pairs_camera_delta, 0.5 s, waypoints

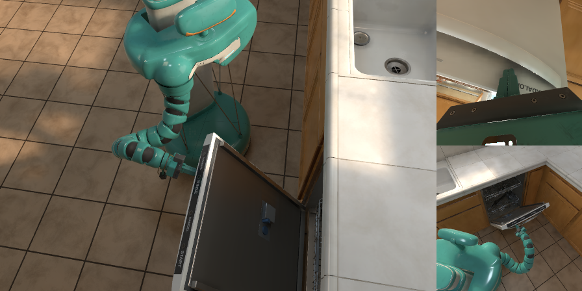R -76 112 1418, 93 35 7, 11 -46 88, 0. Camera 1925, -4 -53 -85

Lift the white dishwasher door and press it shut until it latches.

position x=+104 y=-30 z=-83 rotation rx=-6.8 ry=+0.6 rz=-3.2 grip=+5
